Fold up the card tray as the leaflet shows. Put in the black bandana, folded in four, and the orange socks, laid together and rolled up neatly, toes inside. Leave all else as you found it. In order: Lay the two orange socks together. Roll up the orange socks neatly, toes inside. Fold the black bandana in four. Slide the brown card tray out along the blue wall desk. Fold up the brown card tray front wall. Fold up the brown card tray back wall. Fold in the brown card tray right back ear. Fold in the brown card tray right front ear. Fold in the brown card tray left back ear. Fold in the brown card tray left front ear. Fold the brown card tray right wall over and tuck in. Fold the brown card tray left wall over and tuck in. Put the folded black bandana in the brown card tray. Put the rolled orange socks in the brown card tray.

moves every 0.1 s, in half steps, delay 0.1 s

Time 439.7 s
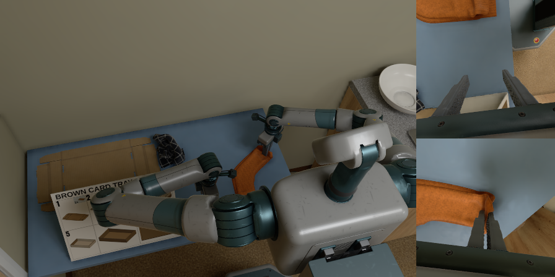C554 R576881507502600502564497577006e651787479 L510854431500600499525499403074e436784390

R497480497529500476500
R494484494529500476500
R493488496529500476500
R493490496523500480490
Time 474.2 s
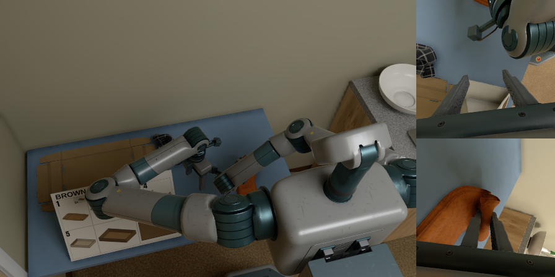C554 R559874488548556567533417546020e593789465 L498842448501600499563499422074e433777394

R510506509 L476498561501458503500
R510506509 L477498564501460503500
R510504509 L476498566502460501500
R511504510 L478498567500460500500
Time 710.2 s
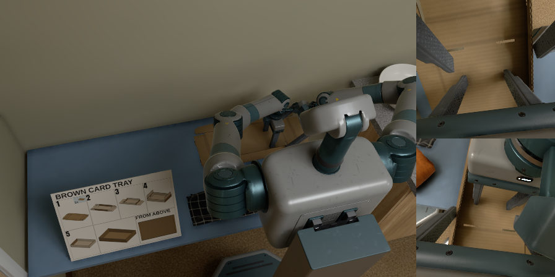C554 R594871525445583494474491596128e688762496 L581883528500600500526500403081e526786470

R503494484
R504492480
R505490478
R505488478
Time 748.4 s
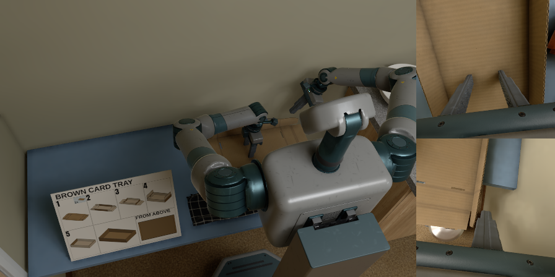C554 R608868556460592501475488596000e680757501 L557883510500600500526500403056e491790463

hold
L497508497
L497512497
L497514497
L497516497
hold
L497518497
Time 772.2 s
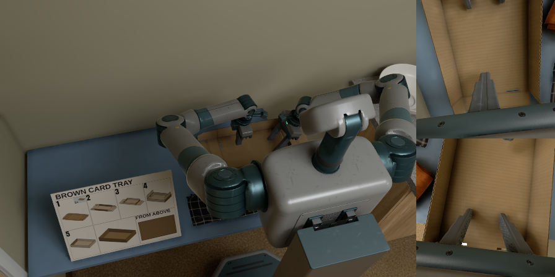C554 R584881517463593490475500597060e672767502 L544870512499600504526504403000e477783462

L443488521504500501500
L444488524
L446490524504500501500
L445490526504500501500
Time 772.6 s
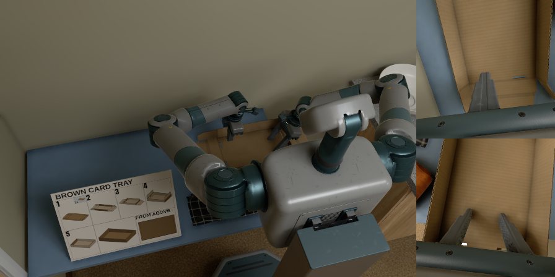C554 R584881517463593490475500597060e672767502 L533867516498600506526506404000e469780460

L444492528504500501500e478482497
L448494531504500501500e480482498
L448498531504500501500
L450500532504500501500
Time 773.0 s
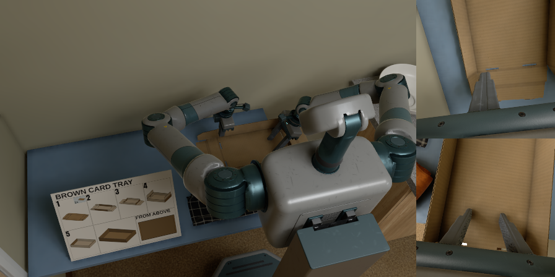C554 R584881517463593490475500597060e672767502 L525866520498600508525508404000e466778459

L452502537506500502500
L453504539
L453508539506500502500
L459514535
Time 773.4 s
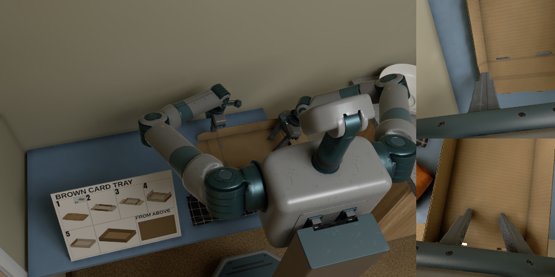C554 R584881517463593490475500597060e672767502 L516867526497599510525511404000e464776458

L468526527506500502500
L479538518
L491544510
L497544503
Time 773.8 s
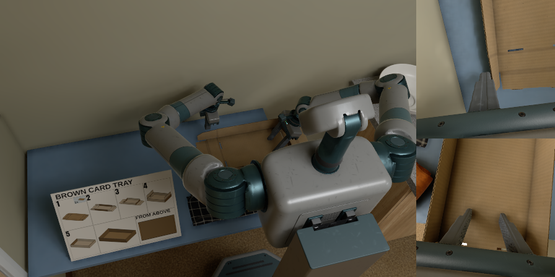C554 R584881517463593490474500597060e672767502 L510871532496599513525513404000e465778458

L500536500503500499500
L498526499
hold
hold
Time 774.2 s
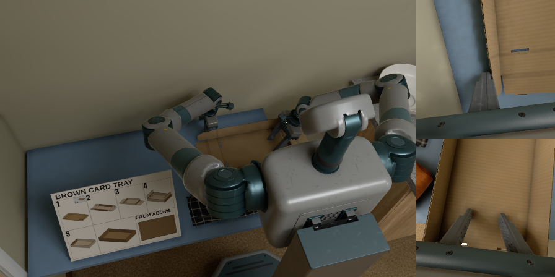C554 R584881517463593490474500597060e672767502 L510878532496599514525514404000e467782457

L501500498
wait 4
L502500501
hold
hold
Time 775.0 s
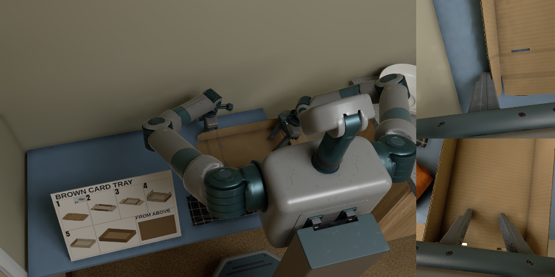C554 R584881517463593490474500597060e672767502 L510878532496599514525514404000e467782457

hold
L501500492
L502500486
L503500478
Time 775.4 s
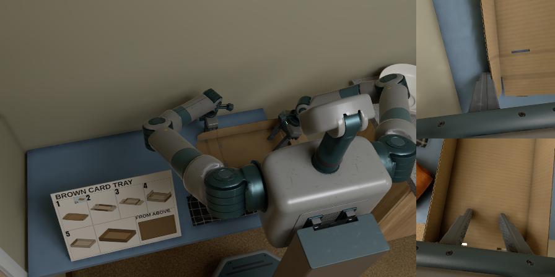C554 R584881517463592490474500597060e672767502 L510878532497599514525514404000e467782457

L505500472
L505502466496500501500
L505502460494500500500e490498492
L505502460492500497500e489496494
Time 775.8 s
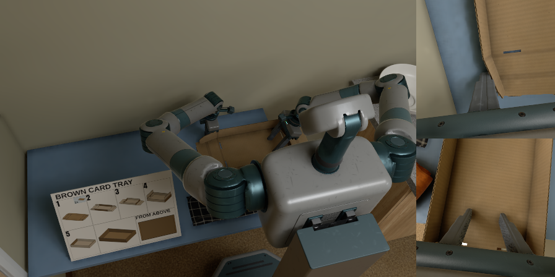C554 R584881517463592490474500597060e672767502 L511878527496599513525513404000e465782456

L509500459494500498500
L514500463494500498500
L522500465494500498500
L527500469494500498500
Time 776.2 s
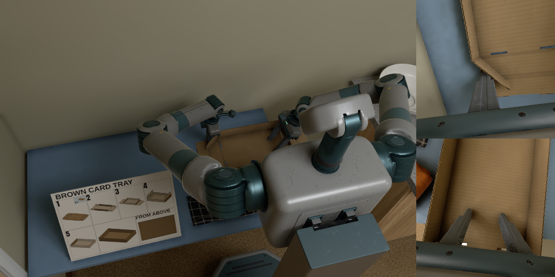C554 R584881517463593490474500597060e672767502 L513878521497600510526510404000e462782454

L532500475494500498500
L535498478494500498500
L537498483494500500500
L538498487494502500500
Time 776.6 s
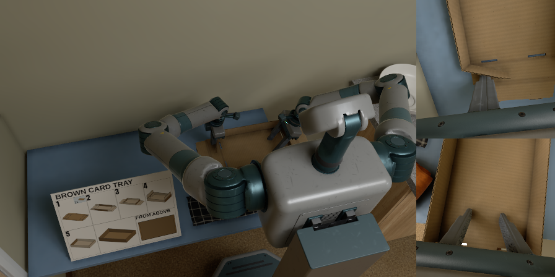C554 R584881517463593490474500597060e672767502 L518878517498600506526506404000e463783454

L538500494494500498500
L537500497494500498500
L539500502494500498500
L539498504494500498500
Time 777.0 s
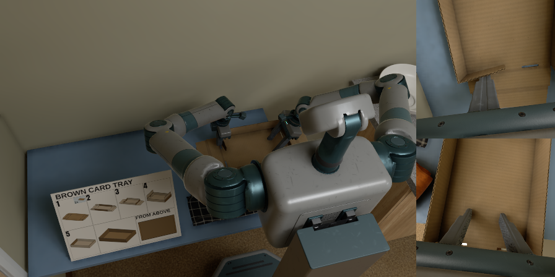C554 R584881517463592490474500597060e672767502 L525878516499600503526503403000e468784456

L539498509
L535498514498500499500
L534500520
L528500524
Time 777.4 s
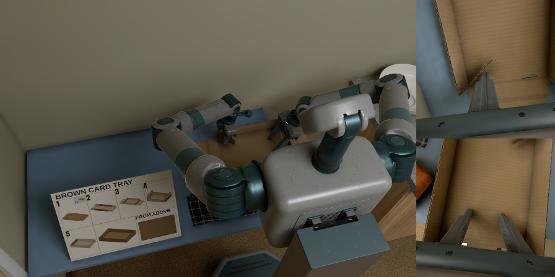C554 R584881517463592490474500597060e672767502 L531878518500600500526500403000e474785459

L525498527
L518498527
L514498528
L506498525
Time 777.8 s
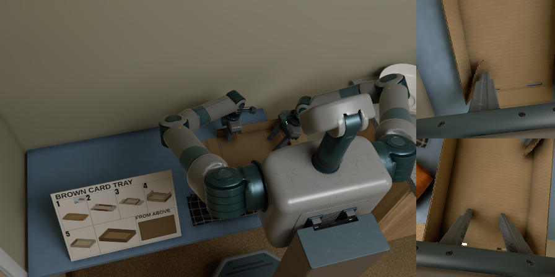C554 R584881517463592490474500597060e672767502 L536879523500600500526500403000e481785463

L501498521
hold
hold
hold
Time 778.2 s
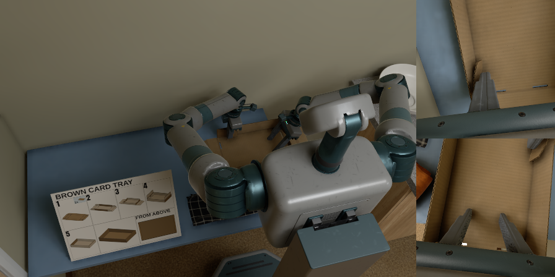C554 R584881517463592490474500597060e672767502 L536878526500600500526500403000e483784464

hold
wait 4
L497496491
L494494481
L489490471
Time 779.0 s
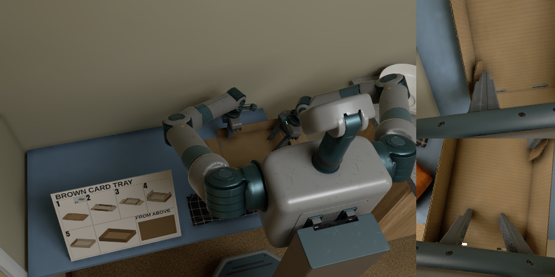C554 R584881517463592490474500597060e672767502 L536878525500600500525501403000e483784464

L484486465e466492489
L476480463e458488488
L465474465
L460472468
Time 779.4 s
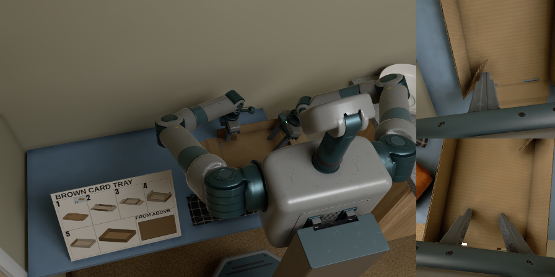C554 R584881517463592490474500597060e672767502 L533876519499600501525501403000e477783462

L457470471
L456470473
L456468473
L463470467
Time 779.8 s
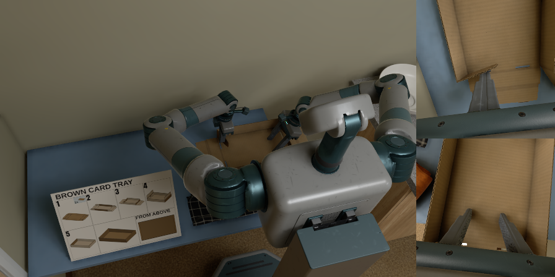C554 R584881517463592490474500597060e672767502 L526871514500600501526501403000e467781458

L471472461
L484482453
L494488448
L504494442
